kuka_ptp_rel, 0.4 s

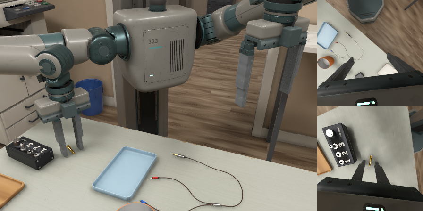R joints -2 95 12 142 -80 92 -140, 339 -421 17, 0 0 -100, -22 98 0, 36. L joints 119 9 -96 73 118 -97 64, 619 -16 222, 0 0 -100, 0 100 0, 128. Torso joints 502. Camera 1017 -490 510, -78 40 -49, 46 89 0

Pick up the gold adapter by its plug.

R: PTP_REL {A1 -0.10, A2 0.11, A3 -0.04, A4 -0.15, A5 0.08, A6 -0.15, A7 -0.13}
R: GRIP(0.0)
